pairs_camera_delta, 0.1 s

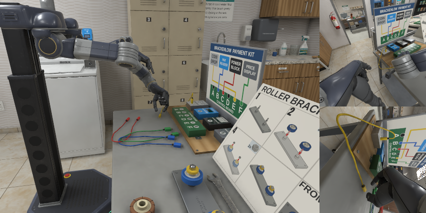R 3 15 1074, -11 90 -43, 99 5 -14, 13, tips 15 27 124, 15 66 125, 6 44 74, -10 40 66, -21 39 60. L -99 -213 1279, 1 99 -13, -100 1 -2, 72, tips 15 12 123, 15 -106 124, 6 -44 75, -10 -40 66, -21 -39 60. Base. Camera 426, 0 -94 -35

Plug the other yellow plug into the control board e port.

R: position x=+0 y=+5 z=+2 rotation rx=-1.1 ry=+0.2 rz=-0.4 grip=+1 thumb thumb_x=+0 thumb_y=+0 thumb_z=+0 index index_x=+0 index_y=+0 index_z=+0 middle middle_x=-1 middle_y=+0 middle_z=+0 ring ring_x=+0 ring_y=+0 ring_z=+0 little little_x=+1 little_y=+0 little_z=-1 | L: position x=+0 y=+0 z=+0 grip=-1 thumb thumb_x=+0 thumb_y=+0 thumb_z=+0 index index_x=+0 index_y=+0 index_z=+0 middle middle_x=+0 middle_y=+1 middle_z=+1 ring ring_x=+0 ring_y=+0 ring_z=+0 little little_x=+0 little_y=+0 little_z=+0 | base forward=+0 left=+0 turn_left=+0.0
